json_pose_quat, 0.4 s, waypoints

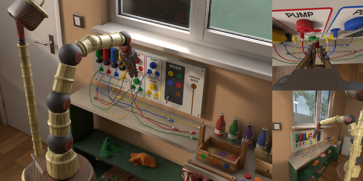R 624 238 250, 34 13 -93, 38 -93 0, 13. Base. Camera -512 -1530 1346, 47 73 -50, 84 -54 0
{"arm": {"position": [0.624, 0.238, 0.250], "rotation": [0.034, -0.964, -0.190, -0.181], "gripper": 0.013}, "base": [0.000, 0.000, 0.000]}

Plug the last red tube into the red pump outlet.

{"arm": {"position": [0.630, 0.240, 0.248], "rotation": [0.035, -0.964, -0.186, -0.187], "gripper": 0.011}}
